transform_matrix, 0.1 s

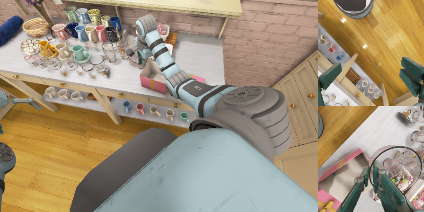R 539 -333 177, 32 -5 -95, 94 -10 32, 9. L 552 212 218, 0 0 -100, 0 100 0, 120. Camera 72 -44 655, 38 -33 -87, -65 -76 0
right matrix: 0.114 0.941 0.317 0.539 0.993 -0.105 -0.046 -0.333 -0.010 0.320 -0.947 0.177; gripper: 0.009
left matrix: -1.000 0.001 -0.002 0.552 0.001 1.000 0.000 0.212 0.002 0.000 -1.000 0.218; gripper: 0.120

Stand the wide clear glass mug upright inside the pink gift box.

right matrix: 0.078 0.962 0.261 0.496 0.996 -0.067 -0.052 -0.360 -0.033 0.264 -0.964 0.175; gripper: 0.000
left matrix: -1.000 0.001 0.000 0.552 0.001 1.000 0.001 0.212 0.000 0.001 -1.000 0.218
